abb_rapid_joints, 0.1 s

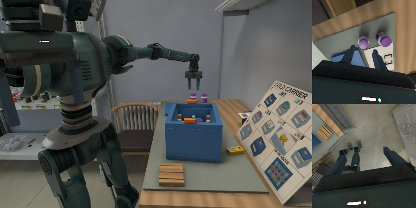R joints -26 113 47 116 -63 97 -138, 354 -325 350, 0 0 -100, 0 -100 0, 110. L joints 84 91 -102 45 -76 77 -145, 245 771 125, 0 0 -100, 99 -11 1, 52. Torso joints 484. Base. Camera 676 -506 445, -48 82 -31, 87 49 -5
T_ROB_R: MoveAbsJ [-25.8,112.7,46.6,116.3,-63.2,96.8,-138.4], vmax, fine, tool0;
T_ROB_R: g_MoveTo 110.0;
T_ROB_L: MoveAbsJ [83.6,91.3,-101.8,44.6,-76.4,77.4,-144.8], vmax, fine, tool0;
T_ROB_L: g_MoveTo 52.1;
Set_torso [484.0];
Set_base [0.0,0.0,0.0];

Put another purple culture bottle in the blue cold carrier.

T_ROB_L: MoveAbsJ [83.2,90.5,-102.0,42.9,-75.8,77.2,-145.9], vmax, fine, tool0;
Set_base [-0.2,0.1,0.0];
